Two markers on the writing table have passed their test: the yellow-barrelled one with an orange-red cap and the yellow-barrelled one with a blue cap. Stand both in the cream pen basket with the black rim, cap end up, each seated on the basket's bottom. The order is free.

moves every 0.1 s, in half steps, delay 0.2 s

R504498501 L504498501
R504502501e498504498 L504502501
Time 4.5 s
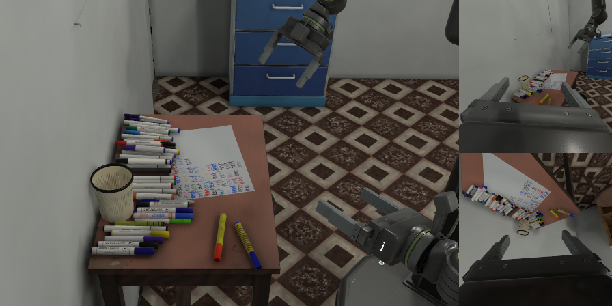C539 R533657527445573459571515431110e557563598 L548643404437507577575532558110e642638404

R502514500e496516497 L504514501e496512497
R502530500e498532500 L504530501e496528497
R502542500e519562516 L502544500e496536497
R502548498e542584533 L502550500e496536497
R504544501e527566520 L504542501e496534497
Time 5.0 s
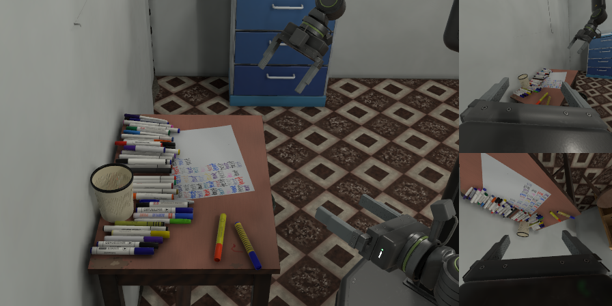C539 R533662527445573459571515432110e558567598 L548648404437507577575531558110e642642404

R506538501e509550506 L506538501e496536497
R504536499e498540500 L504536499e496536497
R502536498e493536496 L502536498e496536497
R502536500e493534494 L502536498e496536497
R502536500e496538497 L504536501e496536499
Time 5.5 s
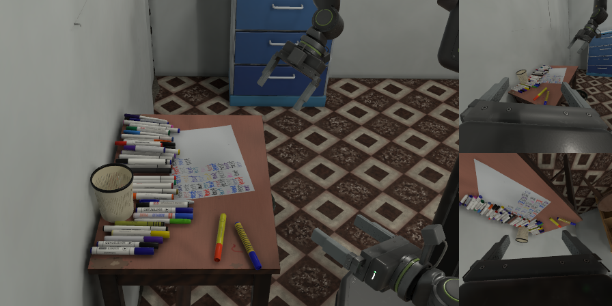C539 R533674527445573459571515431110e564584603 L548660404437507577575532558110e642653404

R504530501e475516483 L504530501e498536500
R504516501e447482458 L504516501e496528499
Re461480469
hold
hold
